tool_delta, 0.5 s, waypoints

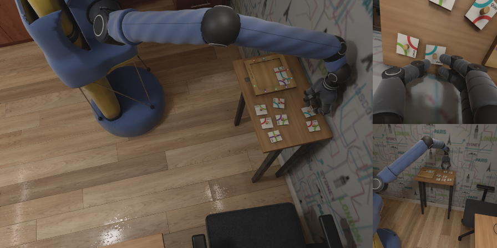R 508 1158 589, 0 100 0, -38 0 93, 16, tips 0 -20 177, 15 19 178, -15 19 178. Base. Camera 1994, -5 91 41, 100 5 0

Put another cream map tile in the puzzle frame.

R501499518499498500494t500505499i500497500m500496500 B500500500
